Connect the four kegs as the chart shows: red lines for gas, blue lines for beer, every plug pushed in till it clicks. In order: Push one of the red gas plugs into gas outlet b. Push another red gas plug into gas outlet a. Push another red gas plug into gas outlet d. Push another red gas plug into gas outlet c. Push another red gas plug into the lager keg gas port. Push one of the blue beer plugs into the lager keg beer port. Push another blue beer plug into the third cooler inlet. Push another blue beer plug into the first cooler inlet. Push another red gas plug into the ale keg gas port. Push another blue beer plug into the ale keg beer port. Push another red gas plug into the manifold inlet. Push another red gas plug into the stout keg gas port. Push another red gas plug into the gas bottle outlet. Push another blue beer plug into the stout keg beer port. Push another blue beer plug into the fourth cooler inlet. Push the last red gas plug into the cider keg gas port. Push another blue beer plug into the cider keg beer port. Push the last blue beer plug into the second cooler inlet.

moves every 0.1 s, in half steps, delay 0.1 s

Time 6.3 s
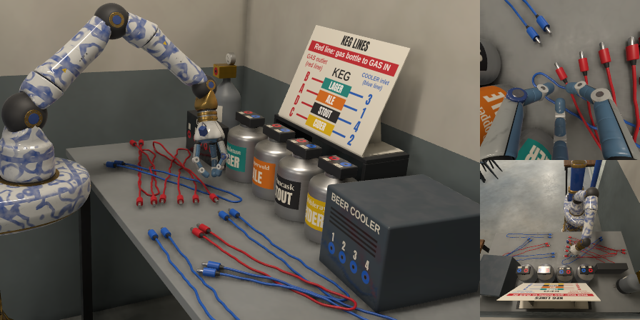C519 R492663677516591462423535554022t500481646i516510647m484510646e419557678

R498552498
R500540500
R500530500
R500522500
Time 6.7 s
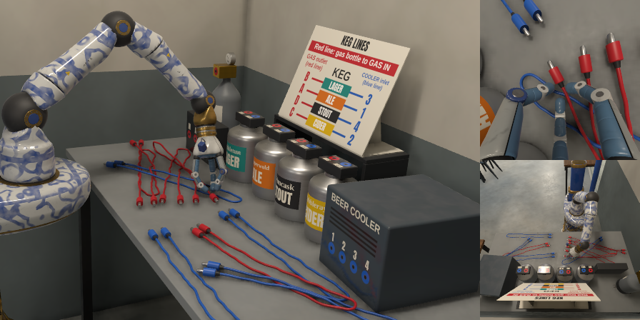C519 R492674676516591462423535553022t500481646i516510647m484510646e423563681

R498518500
R500512500
R500510498m498502501
R500508498m496503503
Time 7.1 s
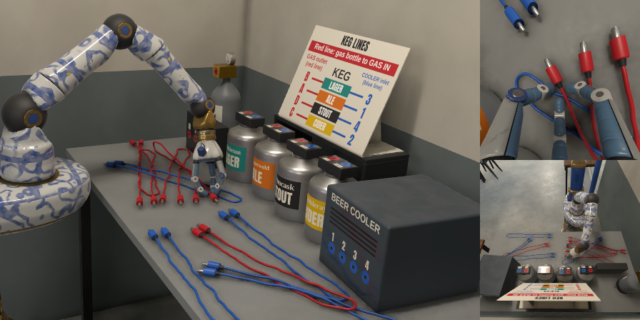C519 R492677677516591463423535553019t500481646i516510647m487507644e424564682

Rm495504504
Rm494505504
Rm493506504
Rt500503500i498499500m496504504
Rt500505500i496498500m500502503
Rm500501503
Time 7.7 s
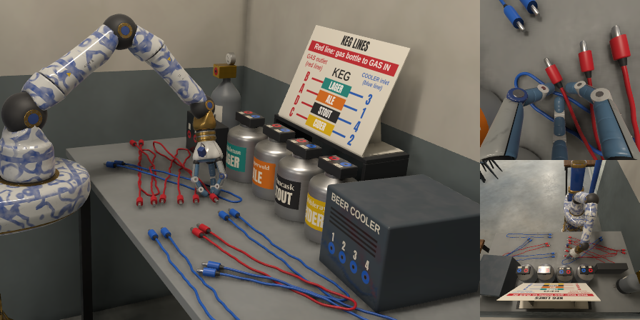C519 R492677677516591463423535553018t500482646i516509647m488506644e424565682

Rt500505500i495498500m501501502
Rt500505500i496498500m501501502
Rt500505500i495498500m501501502
Rt500505500i495498500m502500502
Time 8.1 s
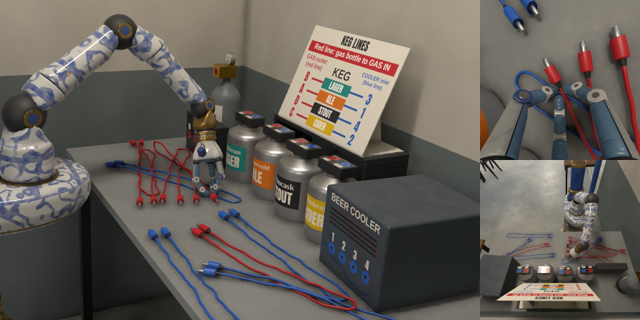C519 R492677677516591463423535553009t500488647i513506647m491504645e424565682

Rt500506500i494498500
Rt500507499i498500499m503499501
Rt500508499m499502501
Rt500509498
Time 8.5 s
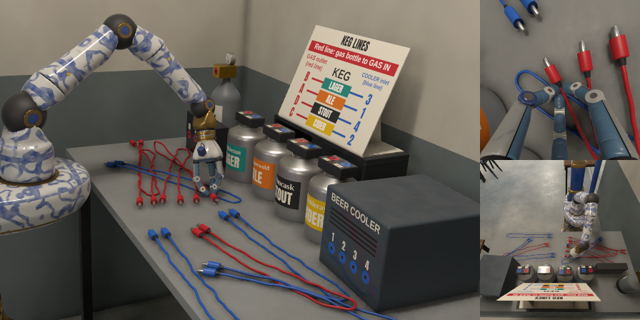C519 R492677677516591463423535553006t500490649i513506648m492504646e424565682

Rt500505497i494498497m502500499
Rt500508495i489495495m506496497
Rt500511494i485492493m510494495
Rt500513493i484492492m512493494
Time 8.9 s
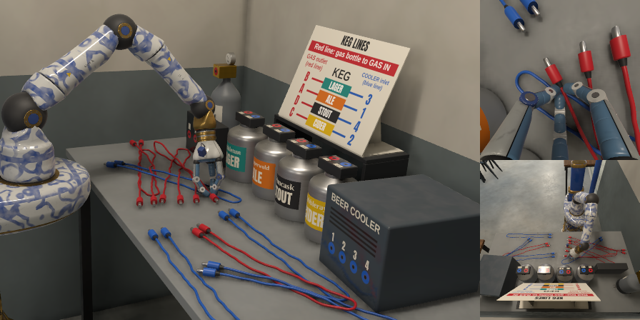C519 R492677677516591463423535553005t500492648i513507647m492504646e424565682

R500498498
R500486498
R498464500
R497444504t500508496i488494494m507497496
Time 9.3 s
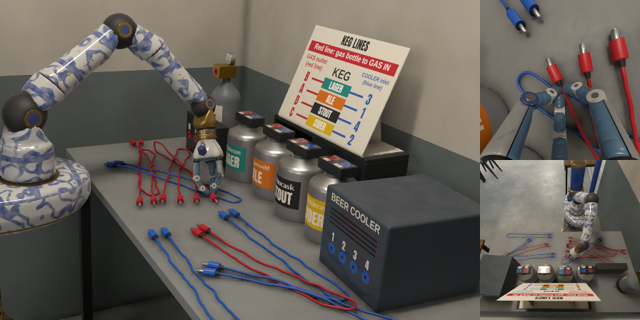C519 R492675677516591463423535553002t500494647i513506648m494502646e424564681

R496430507t500506497i491496496m504499498
R496428511i490495496m504498498
R496442511e476478497
R496464509t500507497i489494495m507497497e483488503
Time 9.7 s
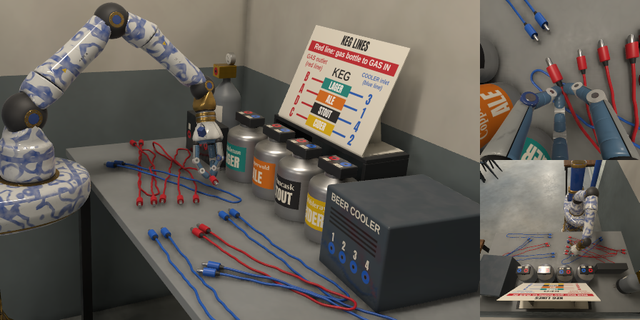C519 R491661678516591463423535553003t500494647i513507648m493503646e419557678

R497484504t500506497i490495495m506497497e494494501
Rm505498497
R500500500
hold
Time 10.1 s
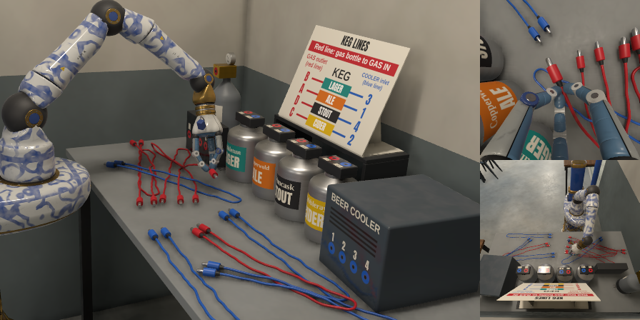C519 R491658679516591463423535553003t500494647i513507648m493504646e417555678

hold
hold
hold
hold
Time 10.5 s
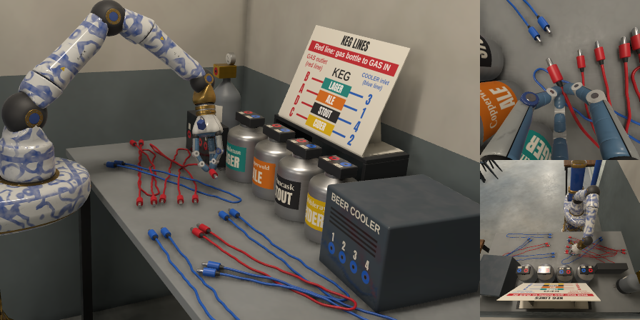C519 R491658679516591463423535553003t500494647i513507648m493504646e417555678

hold
hold
hold
hold
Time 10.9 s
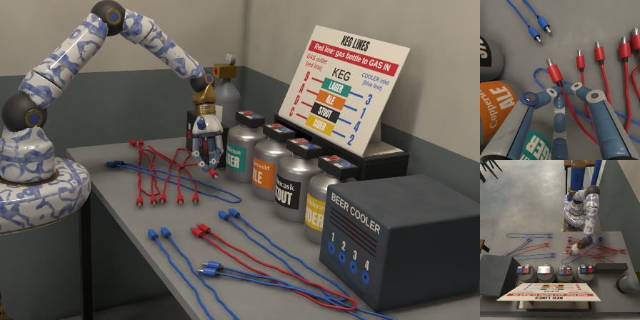C519 R491658679516591463423535553003t500494647i513507648m493504646e417555678

hold
hold
hold
R498486502
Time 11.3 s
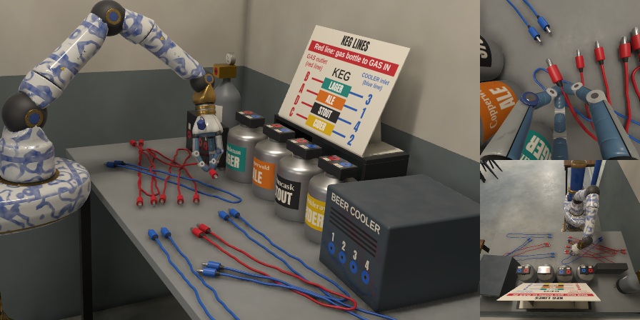C519 R491658679516591463423535553003t500494647i513508648m493504646e417555678

R494472511500498500500
R482464537502484502500
R466464567501468504500
R454476589503448507500
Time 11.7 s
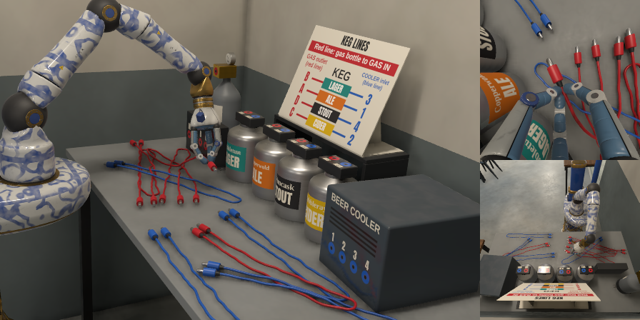C519 R488652685518592465419534547003t500494647i513508648m493504646e414553678

R447490601502432509500
R446496605500418508500t500506497i490494495m506497497
R446498607499410504500t500507496i488493494m507496496
R444498605496406501500t500508496i487493493m509495495
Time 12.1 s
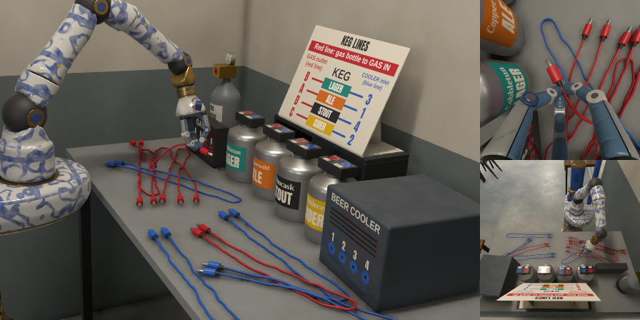C519 R478650706528593477404529500003t500494647i513507648m493504646e407548677

R444498605495406497500t500509496i486492493m510495495
R444500605491408494500t500510495i485491492m511494494
R444500605490412490500e472500519
R448506606490424488500t500510494
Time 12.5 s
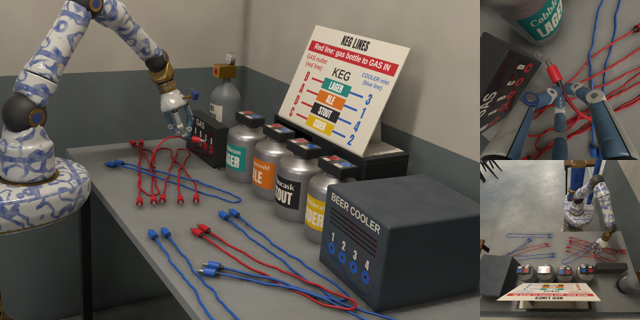C519 R467650729540592495427529438002t500495647i512507648m494503646e402546678

R453518601490436488500
R475540574494458491500
R493558544497478495500
R504552519500492498500
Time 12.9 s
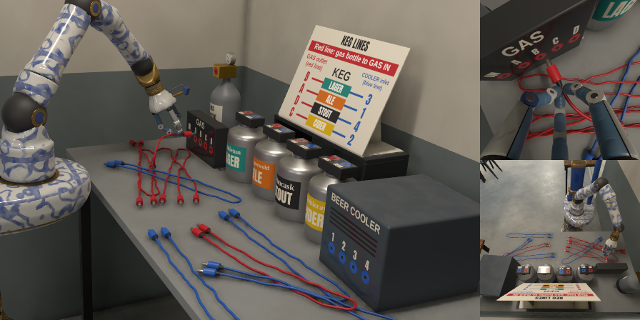C519 R459656748546588506459527413002t500494647i512507648m494503646e398549686

R507536506
R504516499
Rt500508496i488493494m507496496
Rt500505498i491495496m504498498
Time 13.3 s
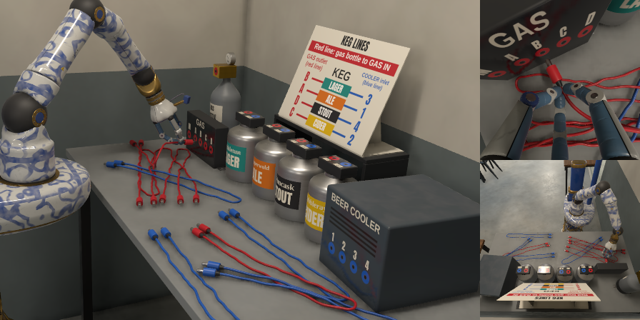C519 R460662749546588507461528412002t500494647i512507648m494503646e400554690

hold
Rt500506497
hold
R500500500
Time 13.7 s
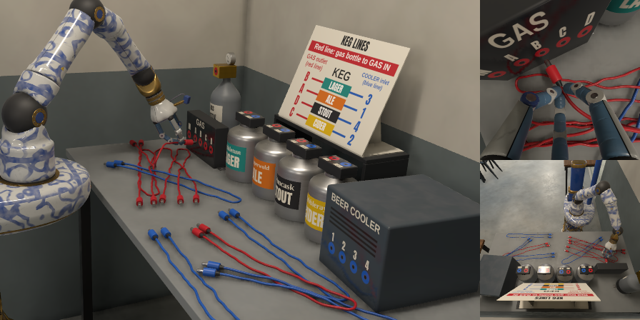C519 R460662749546588508461528412003t500494647i513507648m493504647e400554690

Rm505497497
R500502500
R500504502503504496500
R501506506504508493500
R502508511506510489500
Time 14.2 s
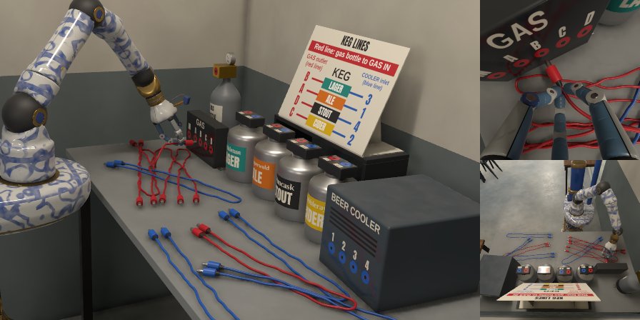C519 R460663749547588508461529413003t500494647i513507648m493504646e399554691

R504508511507510487500
R503506507i490494495m506497497
R503504505503504496500m505497497
hold
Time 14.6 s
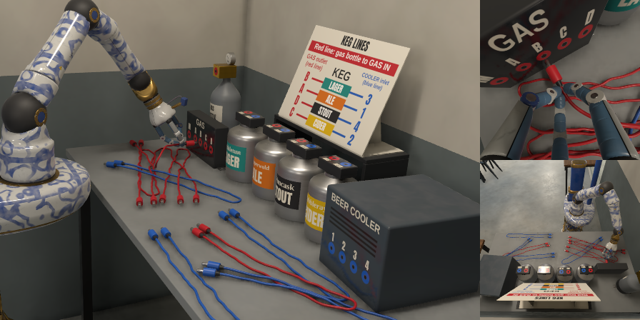C519 R461664751554584508457535417003t500494647i513507648m493504646e395556695

R502498500500500500500
R500498498
hold
hold
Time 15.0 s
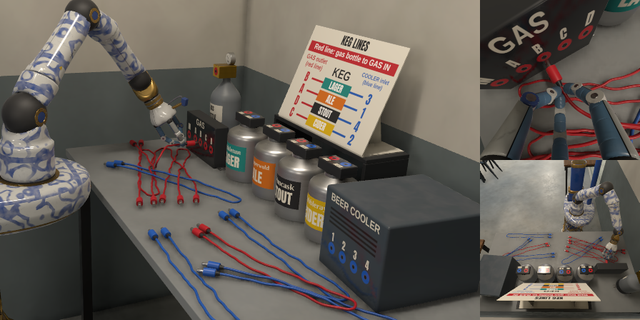C519 R461664751554584508457535417003t500494647i513507648m493504646e395557695

R504498501
R505496503
R509498504
R511500506
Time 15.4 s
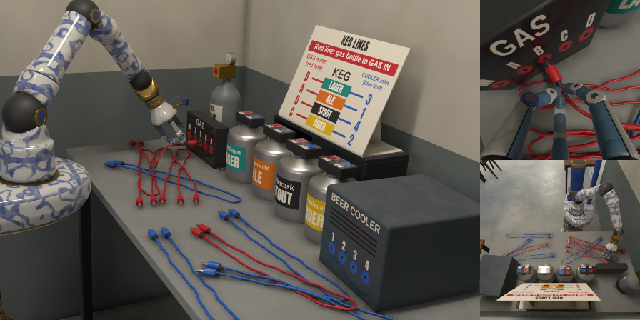C519 R462664752554584508457535417003t500494647i513507648m493504646e396557695

R511500506
R507500504
R504498501
hold
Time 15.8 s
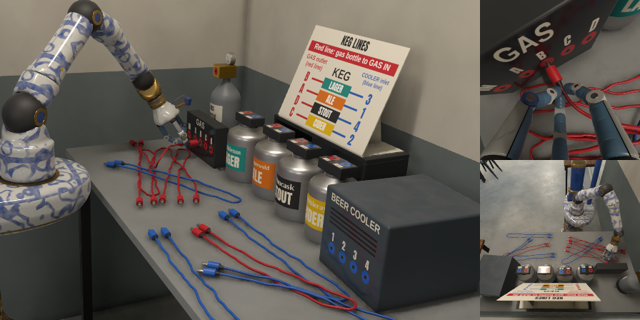C519 R464664753554584508457535417003t500494647i513508648m493504646e397558696

R502500500
hold
R502500500
R504498501t500506497i489493495m506496497
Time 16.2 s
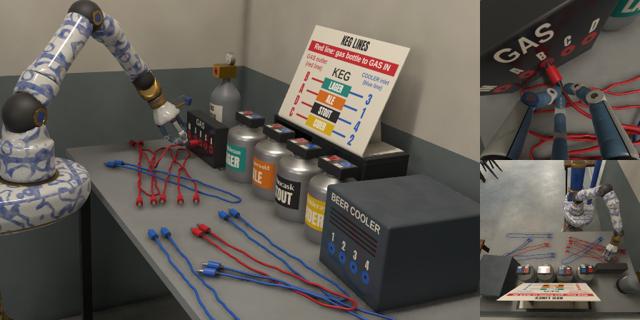C519 R464664753554584508457535417003t500495647i513508648m493504646e397558696

R507498504t500507496i488493494m507496496
R509500504t500508496i487492493m508495495
R509500504t500509495i486491492m509494494
R511500504i485490491m510493493
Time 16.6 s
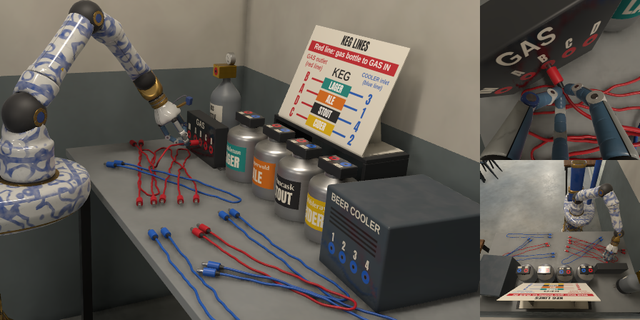C519 R465664753554584508457535417002t500496646i512509649m494505646e398558696

R511500504t500509495i485489491m511493493
R509500504
R511500504
R513500505
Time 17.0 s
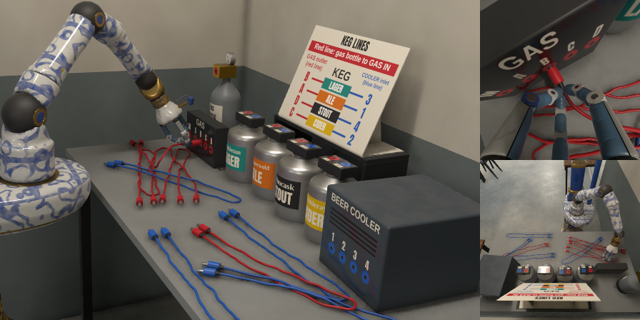C519 R466664754554584508457535417002t500497646i512510649m494505646e399559696

R513500505
R516500503t500507496
R515500505t500504498i490490494m507493496
R517500506
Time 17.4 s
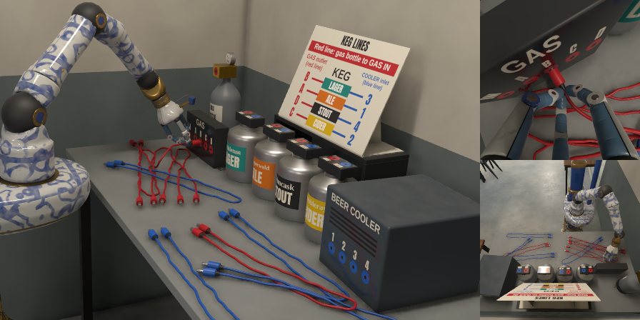C519 R467664755554584508457535417002t500498645i511512648m493507647e400560696

R517502506
R518502504
R520502504
R522502504
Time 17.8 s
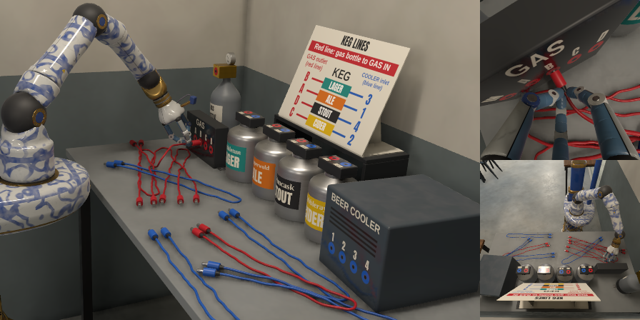C519 R468663756554584508457535417004t500499645i509515648m492507647e401560696

R520504504
hold
hold
hold
R511504498
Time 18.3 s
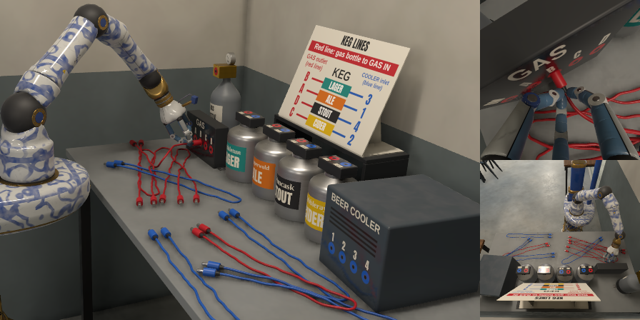C519 R469663756554584508457535417004t500500644i509516648m492508647e402561696

R505504495
R501504494
R497504493t500504498i491485493m509493494
R499504494t500506497i490486493m510493494
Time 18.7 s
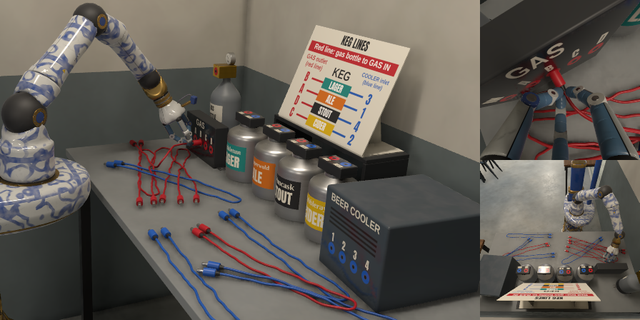C519 R468663755554584508457535417003t500497646i509513648m492506647e401560696

Rt500508496i489487492m511493493
Ri488487492m512493493
Rt500507497i491489494m509495495
Rt500506498i492491495m507496496
Rt500501498i496494496m504498497
Rt500492500i502497498m497502499
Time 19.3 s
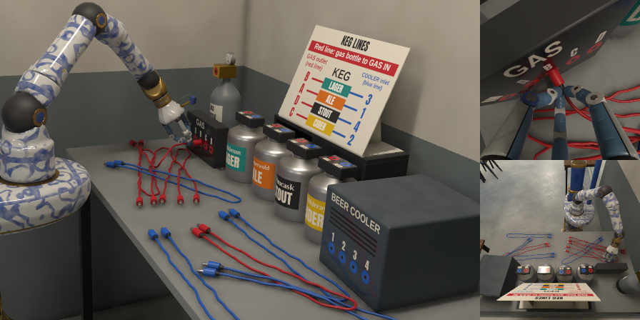C519 R468663755554584508458536417002t500495647i509510648m492504647e400560696

Rt500487500i507500499m492505500
Rt500486501i507500499m491505500
Rt500485502i506501500
Rt500485503i503501500m497502500
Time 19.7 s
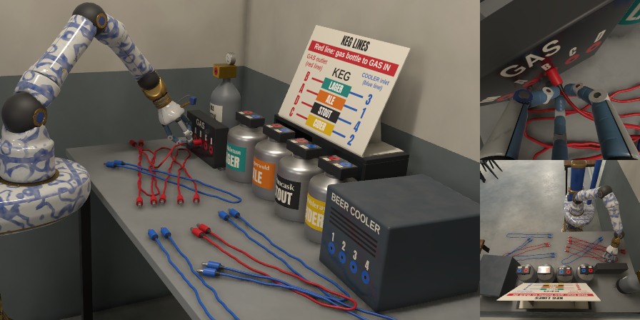C519 R468664755554584508457535417010t500491644i513509646m488507646e400560696

Rt500485504i501500500
R500500500t500492503
R490488498t500502500
R483474493t500506500
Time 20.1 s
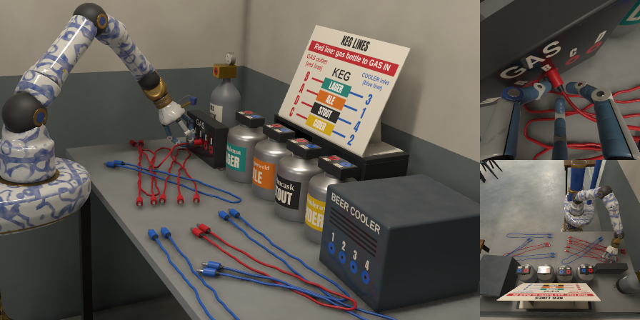C519 R468664755554584508457535417026t500476647i517510646m483510647e400560696

R472452476502504502500
R467438452503512505500e470446455
R479446420508532510500
R496466397513552517500
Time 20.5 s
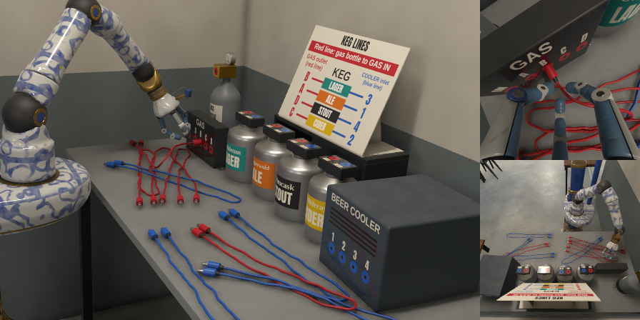C519 R463655750553584507454536419023t500481647i517509646m483510647e396552690

R511484384514568519500
R515490383514578519500
R517494385513586519500
R518496389511588516500
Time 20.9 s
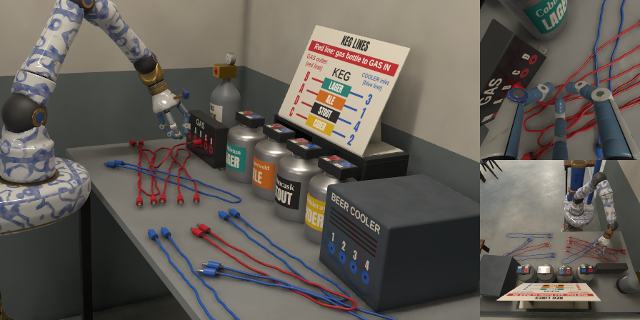C519 R463650727544590495420536452022t500481647i517509646m483510647e396544679

R518496389506590511500
R516496389502590509500
R517496387501590506500e515502495
R519496384498588502500
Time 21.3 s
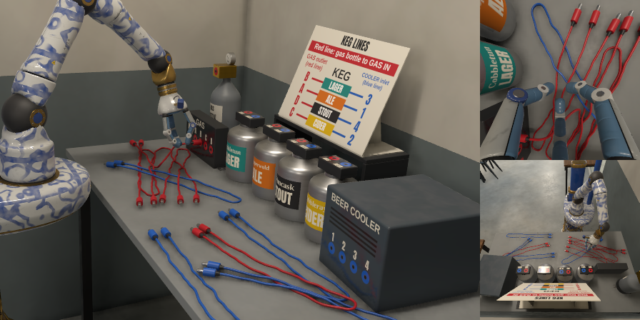C519 R466649703527594478405530511022t500481647i517509646m483510647e399542674

R518498381494582499500
R517504383490572498500
R515520407492552498500
R509536435495532497500
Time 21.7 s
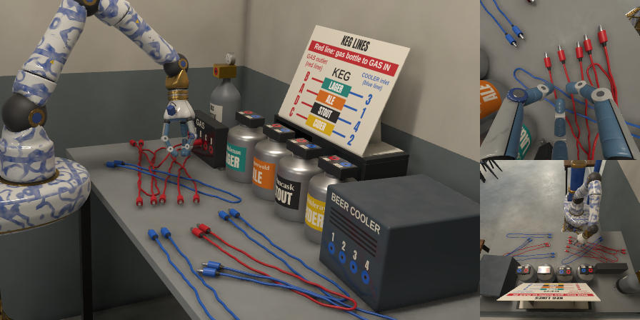C519 R469649679511593464427532561022t500481647i517509646m483510647e403543672

R505538464496516497500
R501530486
R500516498
hold
